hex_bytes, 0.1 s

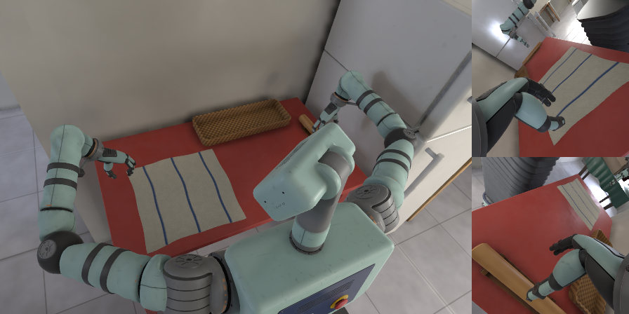R 440 816 888, 25 96 11, -85 28 -44, 80, tips 13 -7 104, 18 86 105, 3 86 105. L -278 791 586, 2 100 0, -91 2 -40, 31, tips 12 -18 104, 18 -61 105, 4 -62 106. Base. Camera 947, 7 75 65, 100 -10 0

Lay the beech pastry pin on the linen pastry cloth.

80481B86580080080002580080080080080080080080080080280386D8008008009AE800800800800800800800800800800800800
